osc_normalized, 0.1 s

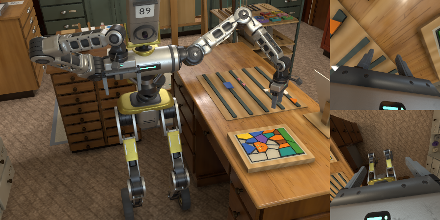R 318 -126 352, 0 0 -100, 0 -100 0, 110. L 172 620 72, 1 0 -100, 62 -78 0, 62. Base. Camera 1397 -177 931, -83 16 -54, 22 98 -5

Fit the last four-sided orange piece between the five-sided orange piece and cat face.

[0.000, 0.000, 0.000, 0.000, 0.000, 0.000, -1.00, -0.130, 0.093, -0.001, -0.001, 0.006, 0.142, -0.13, 0.000, 0.000, 0.000]
